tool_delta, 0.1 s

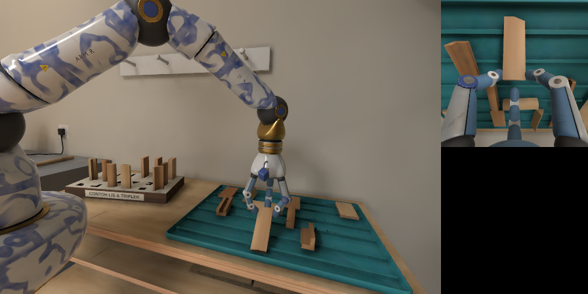R 127 241 545, 0 100 1, -65 -1 76, 37, tips 0 -29 146, 24 15 146, -19 11 145. Base. Camera 314, 0 15 99, 100 -3 0

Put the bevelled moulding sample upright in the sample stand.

R518489481510517500485t500503499i497496499m500500500 B500500500
